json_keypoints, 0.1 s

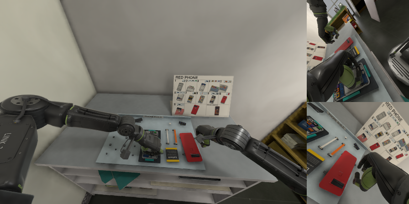R 425 -215 71, 1 1 -100, 99 14 1, 5, tips 17 33 106, 18 61 108, 6 44 75, -10 40 66, -21 39 60. L 354 28 40, 1 1 -100, 0 100 1, 7, tips 18 -31 106, 18 -62 108, 6 -44 68, -10 -41 61, -21 -40 55. Base. Camera 109 5 561, 79 6 -61, 7 -100 0
{"right": {"points": [424.2, -215.6, 190.8, 412.9, -216.7, 70.7, 437.5, -213.1, 70.9], "thumb": [17.5, 32.7, 106.0], "index": [18.1, 61.4, 107.8], "middle": [6.3, 43.7, 74.5], "ring": [-9.8, 40.1, 66.3], "little": [-21.3, 38.7, 59.7]}, "left": {"points": [353.3, 26.7, 159.8, 354.1, 41.3, 39.9, 354.1, 14.4, 39.7], "thumb": [17.6, -31.1, 106.4], "index": [17.8, -61.9, 108.0], "middle": [5.9, -44.1, 68.3], "ring": [-9.5, -41.1, 61.0], "little": [-21.3, -40.4, 55.3]}, "base": [0.0, 0.0, 0.000]}

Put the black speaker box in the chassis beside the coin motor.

{"right": {"points": [424.0, -215.5, 190.4, 412.8, -216.6, 70.3, 437.5, -213.0, 70.5], "thumb": [17.5, 32.6, 106.0], "index": [18.0, 61.6, 107.8], "middle": [6.0, 43.9, 74.3], "little": [-21.5, 38.7, 59.3]}, "left": {"points": [350.0, 16.1, 156.8, 350.7, 28.3, 36.9, 350.9, 4.9, 36.8], "thumb": [17.4, -32.9, 105.0], "index": [18.0, -58.7, 106.5], "middle": [5.9, -44.1, 68.4], "ring": [-9.6, -41.0, 61.4], "little": [-21.4, -40.2, 55.5]}}
